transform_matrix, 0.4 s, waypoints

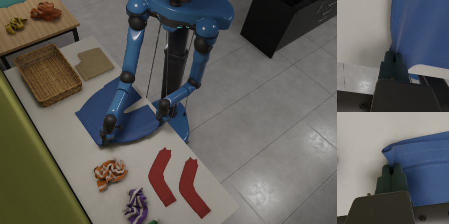R 669 -174 855, 24 -14 -96, -50 -87 0, 5. L 378 111 868, 2 -1 -100, -49 -87 0, 3. Base. Camera 1361 428 2554, -54 -15 -83, -39 92 8
right matrix: 0.833 -0.496 0.244 0.669 -0.476 -0.868 -0.140 -0.174 0.282 0.000 -0.960 0.855; gripper: 0.005
left matrix: 0.870 -0.493 0.017 0.378 -0.493 -0.870 -0.007 0.111 0.018 -0.002 -1.000 0.868; gripper: 0.003
base: 0.000 0.000 0.000

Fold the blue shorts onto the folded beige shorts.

right matrix: 0.797 -0.496 0.346 0.659 -0.455 -0.869 -0.197 -0.192 0.398 -0.001 -0.917 0.885; gripper: 0.006
left matrix: 0.864 -0.499 0.066 0.358 -0.498 -0.866 -0.036 0.077 0.076 -0.002 -0.997 0.914
